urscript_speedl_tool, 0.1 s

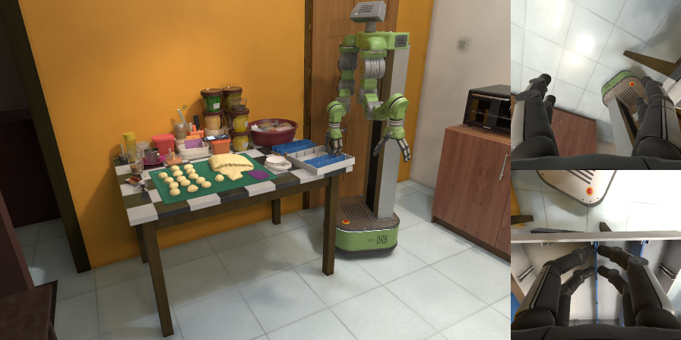R 422 713 1926, -1 100 -1, 53 0 -85, 3, tips 18 -10 146, 18 10 146, -18 9 147, -18 -9 146. L 633 617 1592, 0 100 0, -74 0 67, 126, tips 18 74 147, 18 -74 147, -18 -74 147, -18 74 147. Base. Camera 754, -2 39 92, 100 4 0

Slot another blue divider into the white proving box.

speedl(in_tool([0.000, 0.000, -0.038, 0.00, 0.00, 0.00]), a=5) # right
rq_move(214) # right
set_thumb([0.000, 0.000, 0.000]) # right
set_index([0.000, 0.000, 0.000]) # right
set_middle([0.000, 0.000, 0.000]) # right
set_ring([0.000, 0.000, 0.000]) # right
speedl(in_tool([0.000, 0.000, 0.000, 0.00, 0.00, 0.00]), a=5) # left
rq_move(0) # left
set_thumb([0.000, 0.000, 0.000]) # left
set_index([0.000, 0.000, 0.000]) # left
set_middle([0.000, 0.000, 0.000]) # left
set_ring([0.000, 0.000, 0.000]) # left
set_base([0.000, 0.000, 0.00])
